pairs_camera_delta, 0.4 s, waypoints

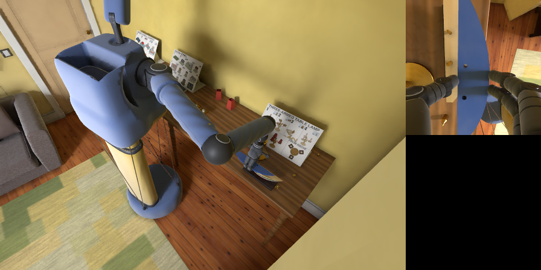R 319 184 1368, -1 69 72, -71 50 -50, 54, tips 0 -39 176, 15 37 178, -15 38 178. Base. Camera 2082, 0 -68 -74

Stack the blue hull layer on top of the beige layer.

position x=+45 y=+10 z=-5 rotation rx=+0.1 ry=+0.0 rz=+0.0 grip=-15 thumb thumb_x=+0 thumb_y=+16 thumb_z=-4 index index_x=+0 index_y=-12 index_z=-3 middle middle_x=+0 middle_y=-12 middle_z=-3 | base forward=+0 left=+0 turn_left=+0.0
